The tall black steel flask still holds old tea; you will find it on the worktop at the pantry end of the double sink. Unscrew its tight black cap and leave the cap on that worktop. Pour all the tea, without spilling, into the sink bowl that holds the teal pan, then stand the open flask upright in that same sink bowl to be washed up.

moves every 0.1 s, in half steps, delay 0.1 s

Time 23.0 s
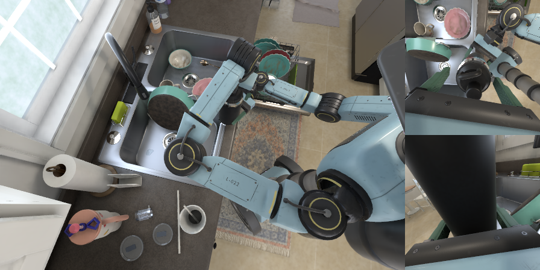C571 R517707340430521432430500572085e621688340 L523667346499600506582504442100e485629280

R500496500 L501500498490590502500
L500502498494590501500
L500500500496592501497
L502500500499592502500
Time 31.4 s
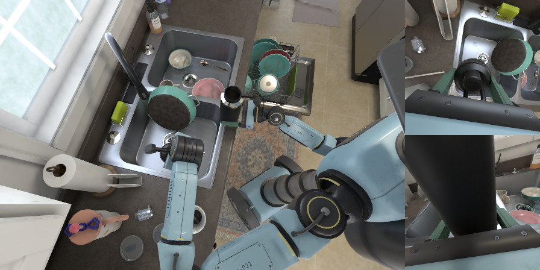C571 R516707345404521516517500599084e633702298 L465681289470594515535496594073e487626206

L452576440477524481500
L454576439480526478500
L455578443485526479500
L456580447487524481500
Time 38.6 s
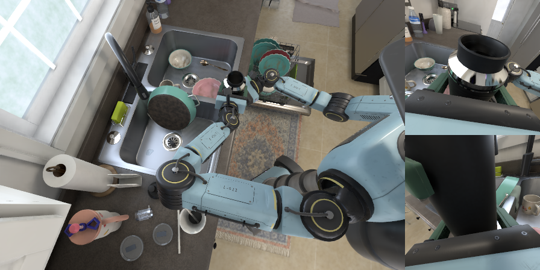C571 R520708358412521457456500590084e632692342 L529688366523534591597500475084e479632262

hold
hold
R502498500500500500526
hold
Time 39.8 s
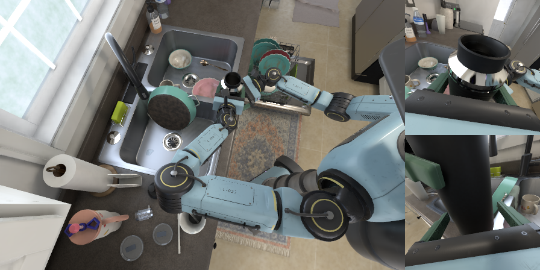C571 R523707360412521457456500590110e635693343 L523687363520535592598500479084e478630257

R545490518501500498500 L425488454501482496500
R550486519504498493500 L419490446499474496500e494488425
R554488518506498490500 L426494442501470494500e498488435
R558488517505500488500 L437498443502466491500e502498442
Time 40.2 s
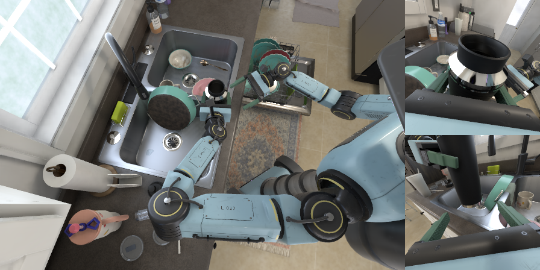C571 R534705364413527457456500590110e645695346 L506685352504534594600497497084e477629241

R557488513507500486500 L446502447502464489500e505510443
R554488510508500484500 L455506449502464489500e506518449
R549490507508500482500 L459508450502466489500
R545492506508498482500 L460506454503466489500
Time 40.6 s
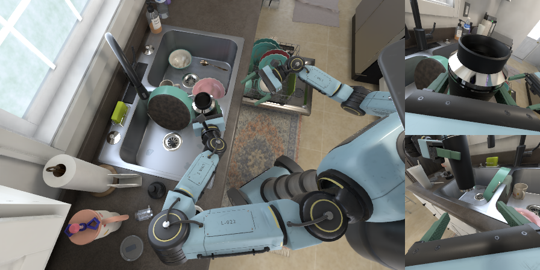C571 R546703366417540460457500590110e656693350 L496687341482534592597489524084e478631231

R540492505508498484500 L463506458505466486500
R534494504507500486500 L466510463506466484500
R528496504505500488500 L469512466508468484500
R519496504504500491500 L473512472510470483500
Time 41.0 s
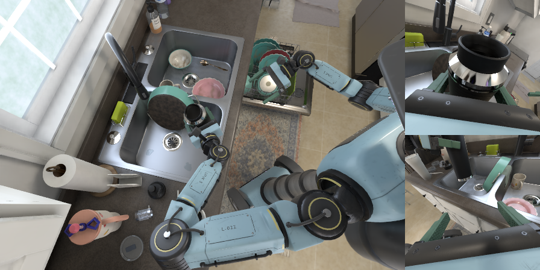C571 R554702367422551462456500590110e662691354 L488689333462534586586477546084e479634227

R510498500 L474512478512472481500
R506500499501498498500 L477514483513474478500
R502500500 L481516488515476478500
R500498500500500500500 L482514492517476477500
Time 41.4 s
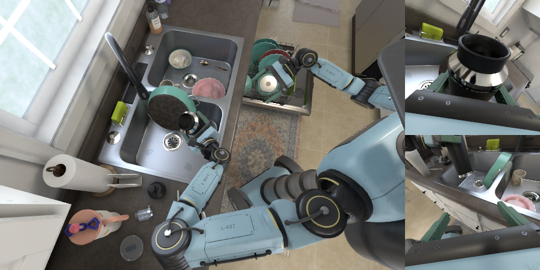C571 R555701367424553463456500590110e663690355 L482692329450533580570460559084e479636228

R500500500 L482514494519478477500
L485514496519480475500
L485512499519482475500
L484512502521482476500
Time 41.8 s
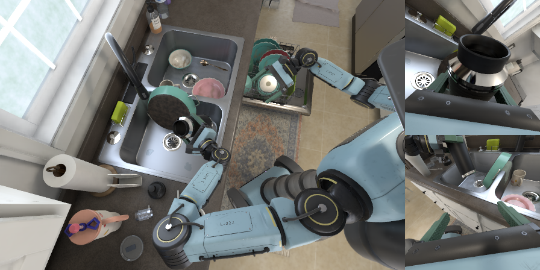C571 R555701367424553463456500590110e663690355 L478696328443532576550440562084e479639230

L486514503523482476500
L486510503523484476500e499508515
L489508505523486476500e499506515
L489506505521488478500
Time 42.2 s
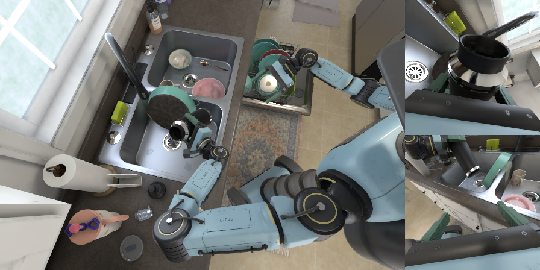C571 R555701367424553463456500590110e663691355 L475699329439530574530423556084e479641233

L492504502515492484500
L496502501
hold
L502498500504500499500
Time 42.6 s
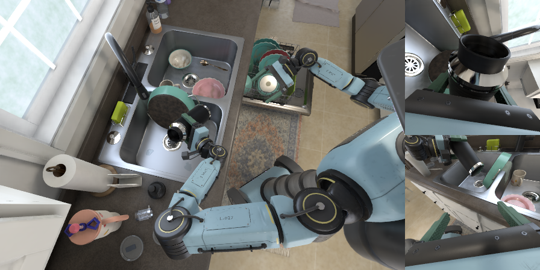C571 R555701367424553463456500590110e663690355 L474700330439530573522418553084e479642234

hold
hold
L499506504512494489500
L498514507522490480500
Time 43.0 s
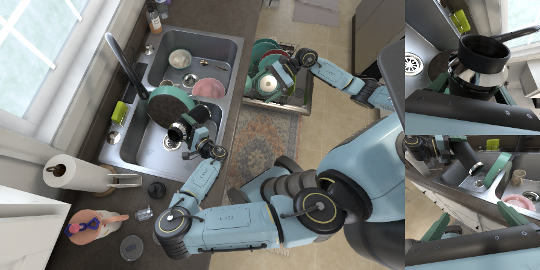C571 R555701367424553463456500590110e663690355 L474701330438529573519415549084e479643234

L498516509525488477500
L496514507525488477500
L496508507525488477500
L495506505523488478500
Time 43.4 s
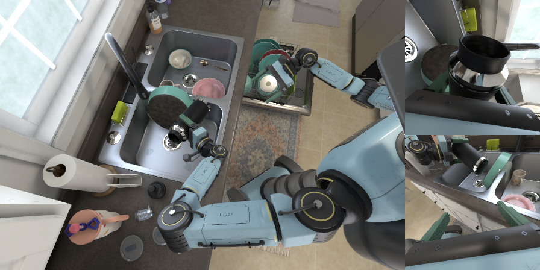C571 R555701367424553463456500590110e663690355 L473704332436526572499406534084e480647237

L495504505522490480500
L495502503520492483500
L495500503517492486500
L497498503516494488500
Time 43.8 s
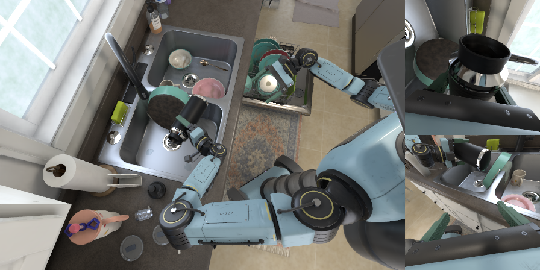C571 R555701367424553463456500590110e663690355 L472705333434525571485403520084e480649238

L496498501516494488500e499498504
L496498501516494488500
L496498501514494488500
L496498501514494488500
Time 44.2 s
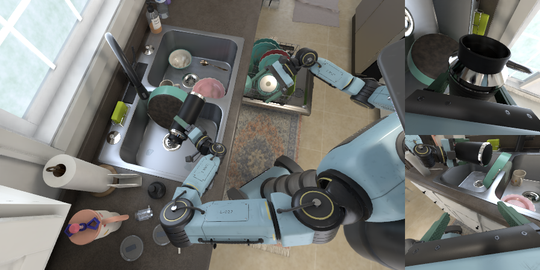C571 R555701367424553463456500590110e663690355 L471705333433524570475404509084e481649239

L494496501514494488500
L494496501514494488500
L496496499514494490500
L496496499516496490500
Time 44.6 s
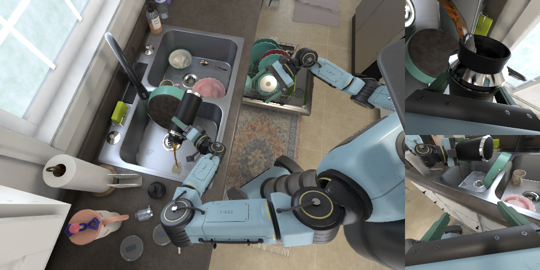C571 R555701367424553463456500590110e663690355 L469705333431523569467406498084e481650239

L494496499516496488500
L493496498514494488500
L493496498514494490500
L494496499516494488500
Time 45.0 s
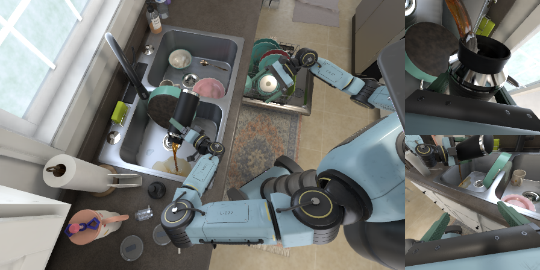C571 R555701367424553463456500590110e663690355 L468704333430521568460410487084e481651238

L493496498516494488500
L493496496518492488500
L491496496521492485500
L491494496523492484500
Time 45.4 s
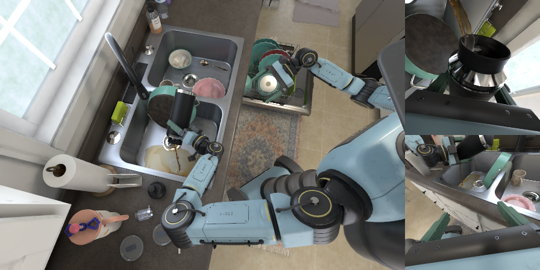C571 R555701367424553463456500590110e663690355 L466704333428520567451417473084e481652238

L488494495523492484500
L486494493524490482500
L486496491526490481500
L485496489528490481500
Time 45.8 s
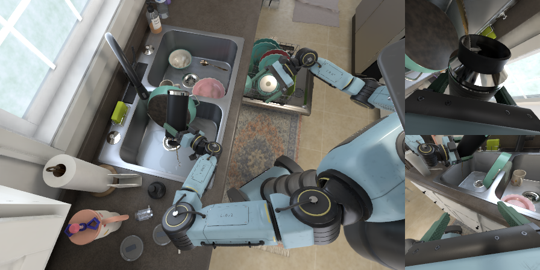C571 R555701367424553463456500590110e663690355 L463703331426518565444431455084e482653236

L485494489528492481500e499494494
L487496489528492481500
L489496488525492484500
L491498490519494487500
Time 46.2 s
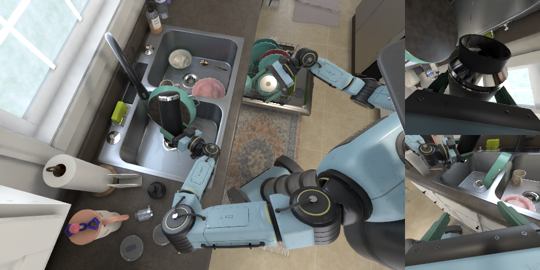C571 R555701367424553463456500590110e663690355 L460703329424516563439451438084e482652235

L495498495
L498498500504498499500
hold
hold
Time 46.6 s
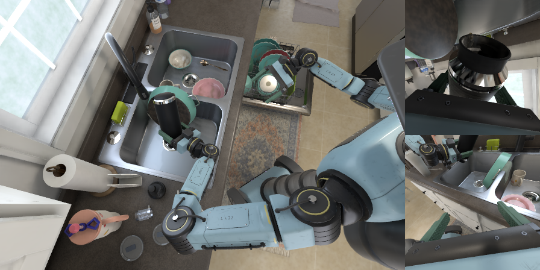C571 R555701367424553463456500590110e663690355 L459702328423516562438455435084e482653234

hold
hold
hold
L502496501491502506500
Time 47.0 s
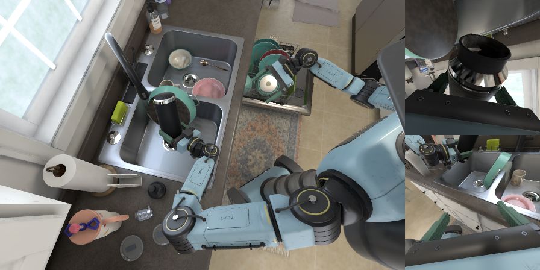C571 R555701367424553463456500590110e663690355 L459702328423516562438455435084e482653234

L504494501481502515500
L505492503472504519500
L507492502466504523500
L504492501461504528500
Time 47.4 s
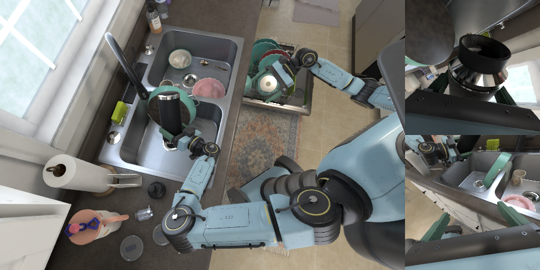C571 R555701367424553463456500590110e663690355 L460701329423518561444435449084e482651235

L504496501460506528500
L502498501458506529500
L500498498458506529500e495488512
L497500495457506527500
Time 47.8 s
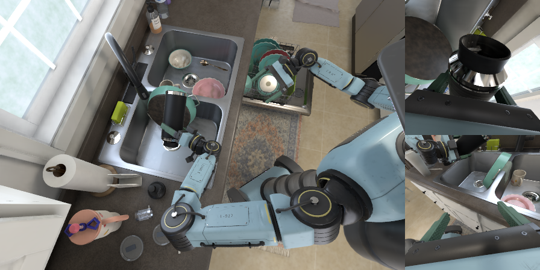C571 R555701367424553463456500590110e663691355 L460701329422520559460411477084e481650237

L494502493457504527500
L494506491457504527500
L491506490457506527500
L487506487455506527500
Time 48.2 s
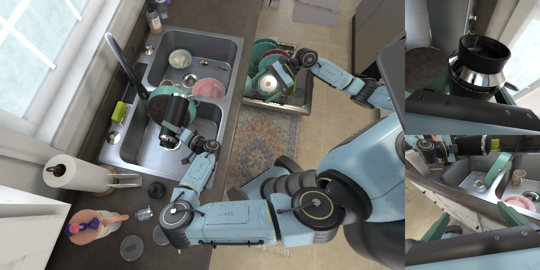C571 R555701367424553463456500590110e663691355 L459702327420523555480403511084e480648238

L484508485455504525500
L480508484456504523500e498488507
L477510483454504523500
L475508481454504523500
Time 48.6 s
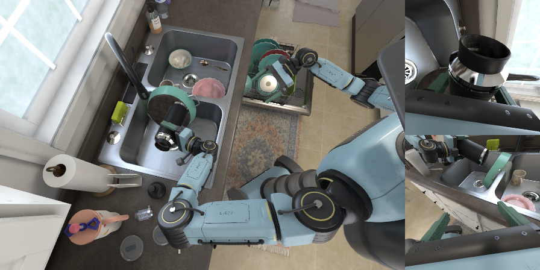C571 R555701367424553463456500590110e663690355 L454705324417526550500411546084e480646239

L472510480454502522500
L467508481454500522500
L465508482451500520500
L461510483450498516500
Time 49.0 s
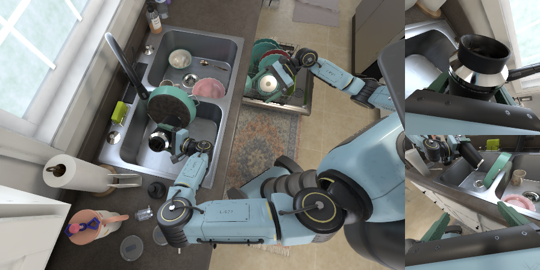C571 R555701367424553463456500590110e663690355 L447707320413529541514436575084e479645240

L457512484452496514500
L455514484452496514500e497492530
L455518484449496512500e498494533
L455528484449494510500
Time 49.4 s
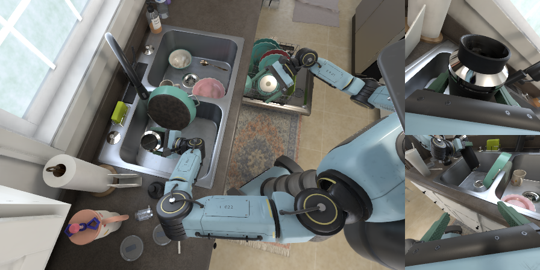C571 R555701367424553463456500590110e663691355 L437711316409532527517471594084e479643246

L461544483452494506500
L474566486466498504500
L486582493480500503500
L495588497492500500500
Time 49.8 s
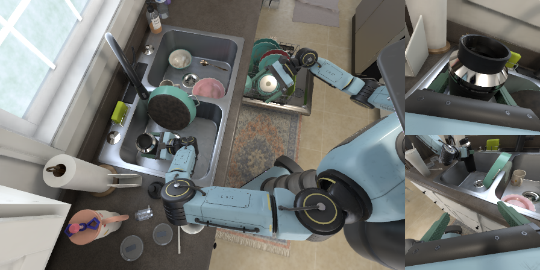C571 R555701367424553463456500590110e663691355 L430725313407533515516498599084e481650255

L500586500
L502568500
L504548501
L504528499
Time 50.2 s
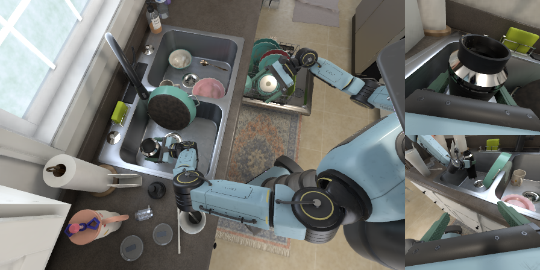C571 R555701367424553463456500590110e663691355 L430740313407534515516499599084e486660261

L502516500
L500506500
hold
hold
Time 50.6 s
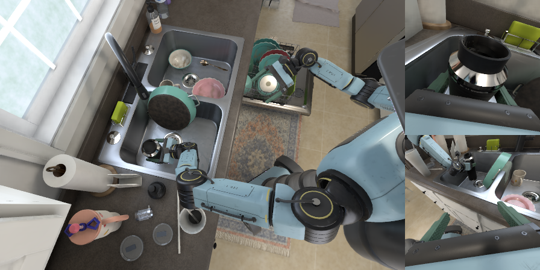C571 R555701367424553463456500590110e663691355 L430742313407534515516499599084e487662262

L502500500500500500500
hold
hold
hold
